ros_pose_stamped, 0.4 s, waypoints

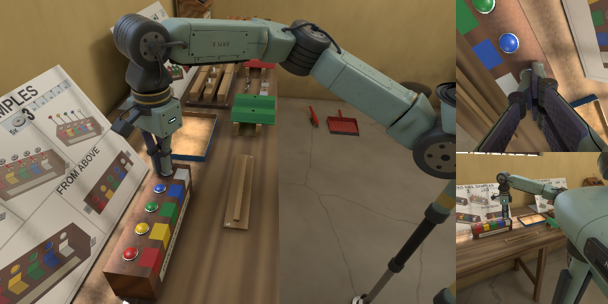R 742 273 104, 0 0 -100, 99 -17 0, 0. Base. Camera 438 604 479, 34 -71 -62, -90 -44 1
pose: {position: {x: 0.7424, y: 0.2733, z: 0.1038}, orientation: {x: -0.764, y: -0.646, z: -0.001, w: 0.001}}
gripper: {position: 0.0000}
base: {forward: 0.0000, left: 0.0000, turn_left: 0.000}

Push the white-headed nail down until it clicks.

pose: {position: {x: 0.7422, y: 0.2734, z: 0.0848}, orientation: {x: -0.764, y: -0.646, z: 0.001, w: 0.001}}
gripper: {position: 0.0004}
base: {forward: 0.0000, left: 0.0001, turn_left: 0.000}
